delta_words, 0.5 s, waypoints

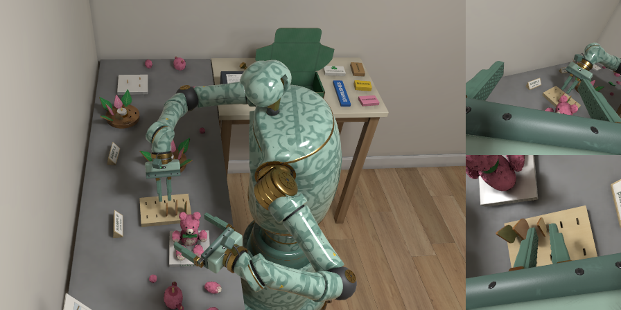R -141 1274 1114, 10 84 -54, -98 1 -18, 18. L -31 1071 821, -79 8 61, 61 -6 79, 110. Base. Camera 1363, 5 69 72, 100 -7 0

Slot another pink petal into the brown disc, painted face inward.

R right 2 down 34 near 12 tipaway 0 L up 1 cw 1 B500500500
